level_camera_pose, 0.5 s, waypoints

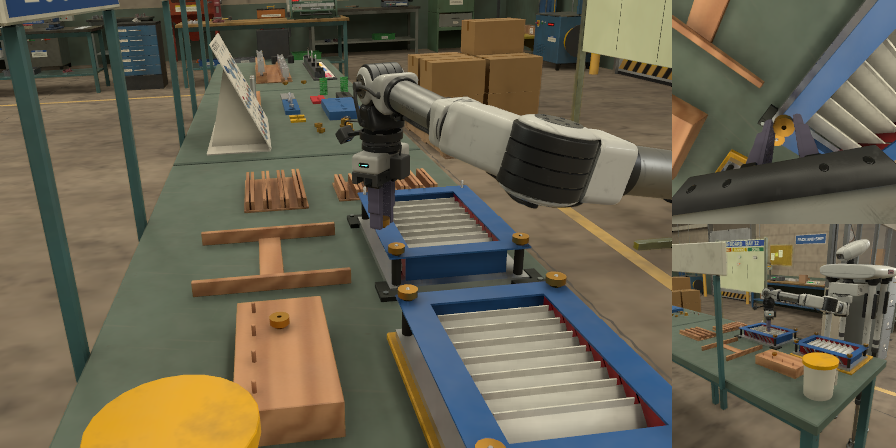R 65 373 996, 0 100 0, 54 0 84, 27. Base. Camera 488, -1 36 93, 100 3 0
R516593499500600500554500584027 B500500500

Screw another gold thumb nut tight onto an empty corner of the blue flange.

R542594540500600500557500582000
